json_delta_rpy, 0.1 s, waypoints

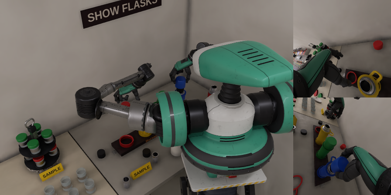R 542 35 258, 1 2 -100, 15 99 2, 49, tips 15 15 124, 24 78 125, 6 79 125, -10 43 56, -22 42 51. L 417 331 249, 0 0 -100, -40 -92 0, 88, tips 15 5 124, 24 -98 126, 6 -98 125, -10 -41 66, -21 -39 60. Base. Camera -723 358 1116, 80 -8 -60, -13 -99 -3

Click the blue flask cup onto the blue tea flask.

{"right": {"position": {"x": 0.2, "y": -0.4, "z": -26.4}, "rotation": {"roll": -0.8, "pitch": 0.1, "yaw": -0.1}, "grip": 0.35, "thumb": {"thumb_x": 2.5, "thumb_y": 34.3, "thumb_z": -9.1}, "index": {"index_x": -1.7, "index_y": -18.2, "index_z": -3.2}, "middle": {"middle_x": -0.2, "middle_y": -18.2, "middle_z": -5.0}, "ring": {"ring_x": -0.1, "ring_y": 0.2, "ring_z": -0.1}, "little": {"little_x": 0.8, "little_y": -0.8, "little_z": 0.6}}, "left": {"position": {"x": 0.1, "y": -0.7, "z": -0.2}, "rotation": {"roll": -0.1, "pitch": -0.1, "yaw": 0.1}, "thumb": {"thumb_x": 0.1, "thumb_y": -0.6, "thumb_z": 0.0}, "index": {"index_x": -0.1, "index_y": 1.8, "index_z": 0.1}, "middle": {"middle_x": -0.1, "middle_y": 1.7, "middle_z": -0.2}, "ring": {"ring_x": 0.0, "ring_y": 0.0, "ring_z": 0.1}, "little": {"little_x": 0.2, "little_y": 0.0, "little_z": 0.1}}, "base": {"forward": -0.7, "left": -0.2, "turn_left": 0.0}}
